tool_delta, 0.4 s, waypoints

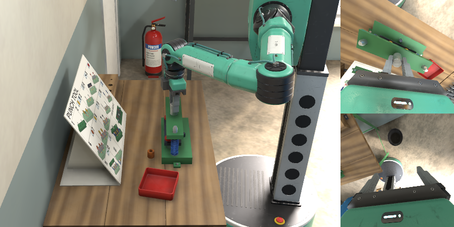R 36 626 2007, 0 100 0, 14 0 99, 110. L 29 807 1327, 1 100 0, 28 0 -96, 26. Base. Camera 962, 1 53 85, 100 -2 0

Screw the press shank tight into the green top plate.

R500500500 L500500500500500558475 B500500500
